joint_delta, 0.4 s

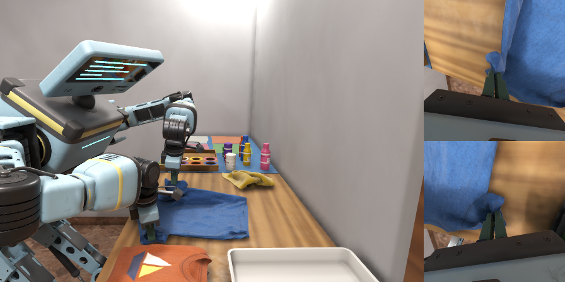R joints 124 53 -98 127 -91 71 -133, 417 -163 19, 1 23 -97, 45 -87 -21, 5. L joints 140 16 -102 105 108 -97 93, 422 76 95, -11 31 -95, 9 -94 -32, 4. Torso joints 304. Base. Camera 672 -858 455, -12 97 -22, 99 13 2

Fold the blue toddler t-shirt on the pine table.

R500500500500500500500502 L484430479422528483597502 B500500500
